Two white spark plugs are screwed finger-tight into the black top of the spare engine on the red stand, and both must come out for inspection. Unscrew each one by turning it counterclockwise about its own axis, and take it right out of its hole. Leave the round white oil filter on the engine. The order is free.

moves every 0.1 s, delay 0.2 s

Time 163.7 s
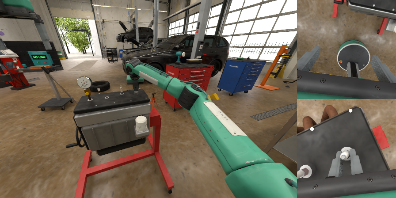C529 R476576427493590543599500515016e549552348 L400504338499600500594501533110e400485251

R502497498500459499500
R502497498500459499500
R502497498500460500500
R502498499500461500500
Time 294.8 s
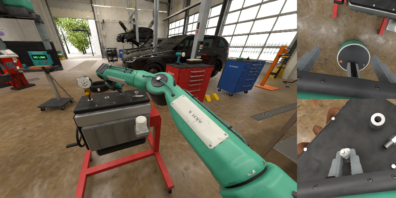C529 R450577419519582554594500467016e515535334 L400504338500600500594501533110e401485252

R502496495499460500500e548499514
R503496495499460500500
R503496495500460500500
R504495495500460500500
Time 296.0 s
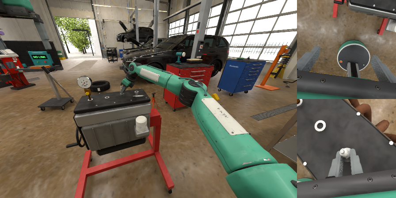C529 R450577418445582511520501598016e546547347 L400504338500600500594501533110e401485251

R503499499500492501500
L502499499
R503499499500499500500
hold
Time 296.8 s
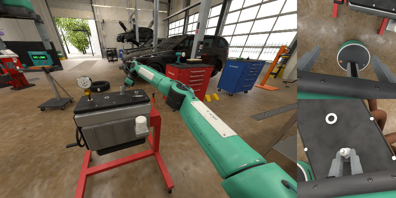C529 R449577418443582496494500600016e535549346 L400504338500600500594501533110e401485252

R504496498500526500500e537490504
R504495496500535500500e537482501
R503495495500541500500
R500497496500545500500
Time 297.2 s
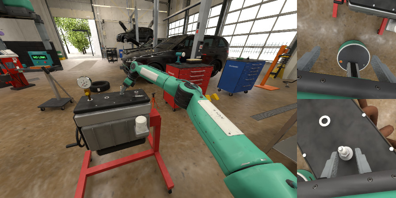C529 R450576419444582509517500599037e546547347 L400504338499600500594501533110e400485252

R499499497500547500500
R498500497500549500500e472471488
R499499498500552500500
R498499499500553500500e441485484
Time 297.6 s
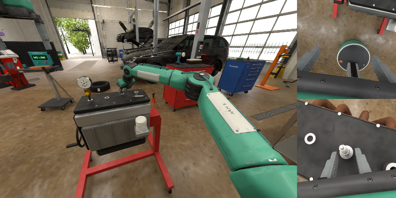C529 R451575418460582541572500569037e551536345 L400504338499600500594501533110e400485252

R498501500500553500500
R499501501500549500500
R500503501499541500500
R502503501499529500463
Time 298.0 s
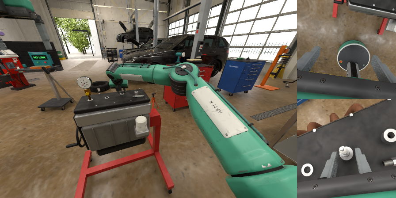C529 R450576418505582558600500491037e523531337 L400504338499600500594501533110e400485252

R503503499500517500500
R503501498
R502500498500500500500
R501500498500494500500
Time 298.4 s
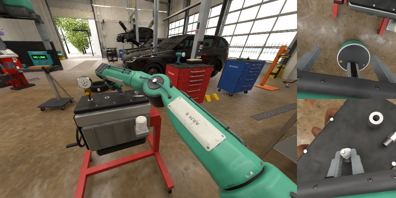C529 R450577419525582552590500457016e510537332 L400504338500600500594501533110e401485252

R501499497500487500500e520488507
R501498497500479500500
R501497496499470500500
R502497495499464500500
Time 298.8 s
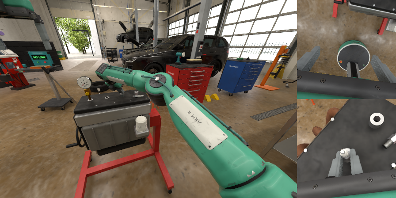C529 R450576419521582554593500464016e514534333 L400504338500600500594501533110e400485252

R502497495499461500500e550495514
R503496495499460500500e545502513
R503496495499460499500e540511512
R503496495499459499500e533519512
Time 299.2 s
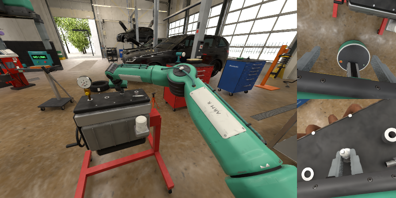C529 R450576418492581558599500513016e535529339 L400504338500600499594501533110e401485251

R504496495500459500500e526523512
R504496496500459500500 L501498497
R505496497500460500500
R505496497500460500500
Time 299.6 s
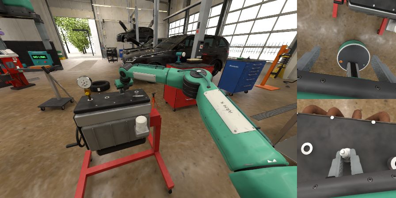C529 R450577418462582543575500566016e550535344 L401504338500600500594501533110e401485251

R504497498500462500500
R504497499500466500500 L502499498
R503498499501472500500
R503499499501480501500
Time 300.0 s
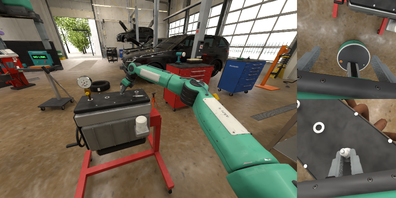C529 R450577418445582514526500597016e548546347 L400504338500600500594501533110e401485251

R503499499500489501500
R503499499500496501521 L502499499
R504499499500502500500
R504498500500509500500e514497502
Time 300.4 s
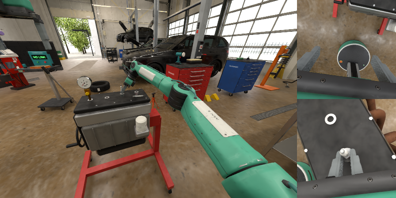C529 R450576418443582497495500600016e535549346 L400504338500600500594501533110e400485251

R504497499500520500500
R504496497501530500500 L501499499
R503495496501538500500
R501496496500543500500e517473494
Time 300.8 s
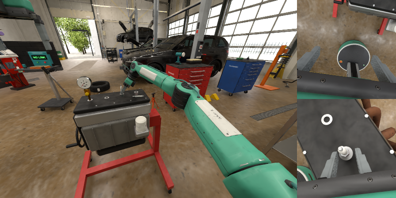C529 R450577419443582505509500600037e543548347 L400504338499600500594501533110e400485252

R500497496499546500500e499468491
R499498497499547500500e484469488 L499500498
R498500498500550500500
R498500498500553500500
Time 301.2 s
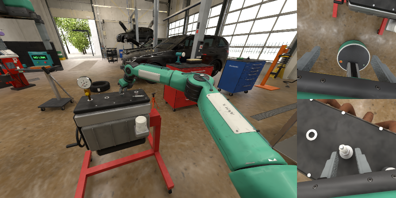C529 R451575418457582537565500576037e552537346 L400504339499600500594501533110e400485252

R498500499500554500500e437492483
R499501501500553500500
R500502502500545500500
R501504501500536500463
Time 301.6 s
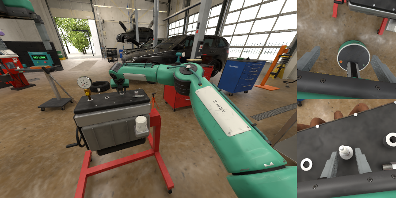C529 R450576418493582557599500512037e534528339 L400504338499600500594501533110e400485252

R502503500500524500500
R502501498500513499500
R502500498500504500500
R502500498500498500500
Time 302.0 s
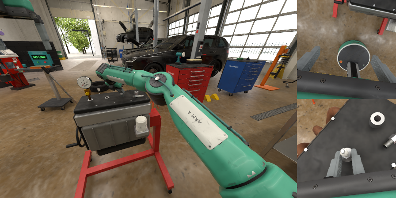C529 R450577419523582552591500459016e511536332 L400504338500600500594501533110e401485252

R501499498500491500500
R501498497500484500500e526485509 L502499499
R501497497499475500500
R502497496499467500500
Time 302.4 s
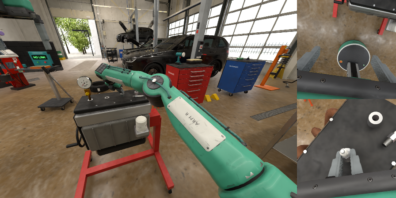C529 R450577419523582553592500460016e512536333 L400504338500600500594501533110e400485252

R502496495499462500500e550489514
R502496495499460500500e547497513
R503496495500460500500e544506513
R503496495500460500500e538515513
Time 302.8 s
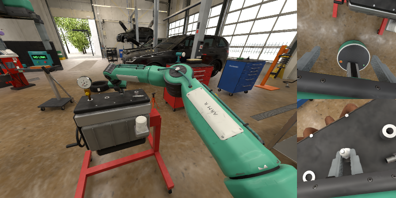C529 R450577418497582558600500504016e532528338 L400504338500600500594501533110e400485251

R503495496500460500500e530521512
R504495496499459499500e521526511
R504495497500459500500e511530511
R505495497500460500500e500529508
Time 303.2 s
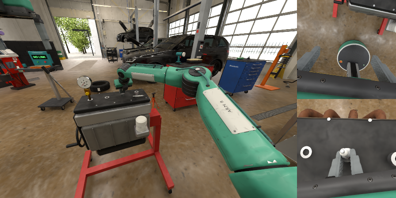C529 R450576418466582546580500559016e549533343 L400504338500600499594501533110e400485251

R504496498500461500500e485526505
R504496499500463500500
R503497499501468501500
R502498499501476501500 L501499498
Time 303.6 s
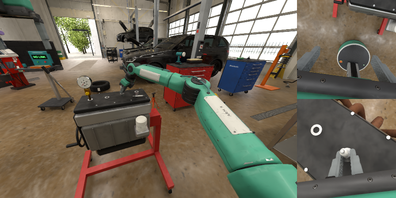C529 R450576418446582519533500594016e550544347 L400504338500600500594501533110e401485251

R502499499500485501500
R503499499500492500500
L502499499
hold
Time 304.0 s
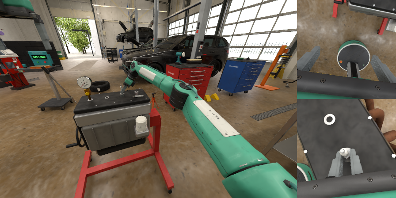C529 R450577418443582498497500600016e537549346 L400504338499600500594501533110e400485251

hold
R503499499500500500500
hold
R503499499500500500521
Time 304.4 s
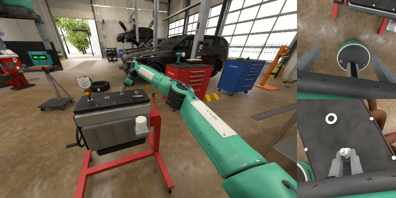C529 R449577418443582497494500600016e534549345 L400504338499600500594501533110e400485252

R503499499500502500500
R502499499500505500500
R502497499500514500500
R504495498500524500500e537493504
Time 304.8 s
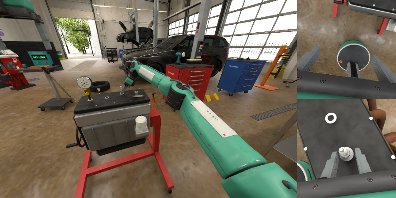C529 R450576419443582497495500600037e535549345 L400504338499600500594501533110e400485252

R505495496501533500500e540484502
R503496496500540500500e528477497
R501497496500545500500e510472494
R499498497500547500500e493469490 L499500499
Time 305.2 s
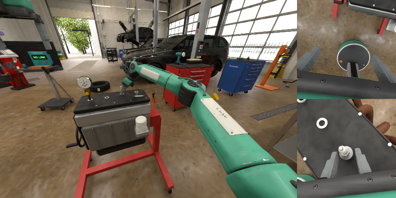C529 R451575418445582516527499596037e549545347 L400504338499600500594501533110e400485252

R498499497500548500500
R498500497499551500500
R499500498500553500500e445484484
R499501500500554500500
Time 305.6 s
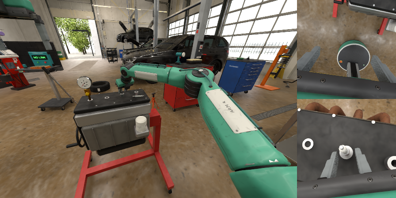C529 R451575418467582547581499558037e548532344 L400504338499600500594501533110e400485252

R499501501500550500500
R500503502500542500500
R501503501500532500463
R502503499500519500500
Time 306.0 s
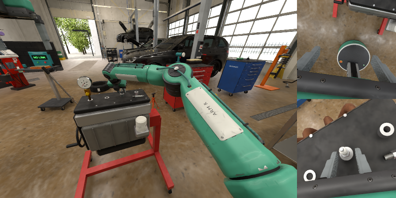C529 R450576418508582557599500486037e524529337 L400504338499600500594501533110e400485252

R502501498500508500500
R502499499500501500500
R502499499500496500500
R502498498500489500500e518487505
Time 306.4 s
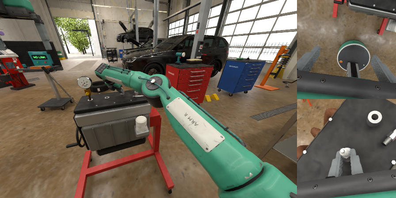C529 R450577419525582551590500456016e509537331 L400504338500600500594501533110e400485252

R501497498500480500500
R502496497500471500500
R502495496500465500500
R502495496500462500500
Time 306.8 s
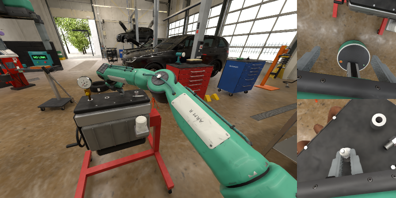C529 R450577419517582555596500471016e517532334 L400504338500600500594501533110e400485252

R502495496500461500500e545501513
R503495496500460500500e540507512
R503495496500460500500e535516512
R504495496500460500500e528523512
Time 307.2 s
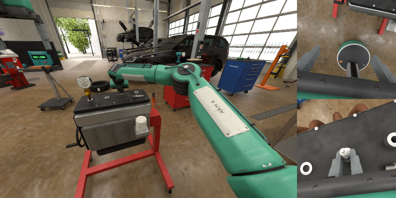C529 R450577418486582556597500525016e538528340 L400504338500600499594501533110e400485251

R504494497500459500500e518527511
R504494497500459500500
R504494498501460500500
R504495498501462500500 L501498497
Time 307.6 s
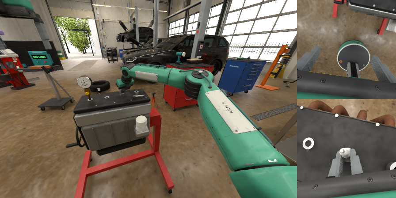C529 R450576418457582537566501575016e551536345 L400504338500600499594501533110e401485251

R503496499501465501500
R502497499500471501500
R502498499501479501500 L502499498
R502498499501488501500
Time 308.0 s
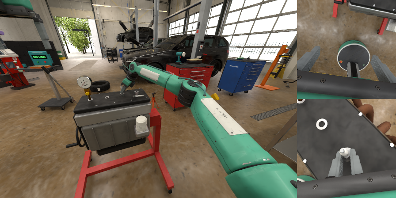C529 R450576418444582509516500599016e546547347 L400503338500600500594501533110e401485251

R503498499500495501521
R503498499500501500500 L502499499
R503498499500508500500
R503498499500518500500e527495505
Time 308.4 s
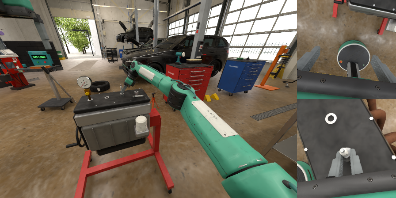C529 R450576418443582497494500600023e535549345 L400503338499600500594501533110e400485252

R504496498500528500500
R503495496500537500500 L501499499
R502497495500542500500e522474495
R500498496500545500500e503467491
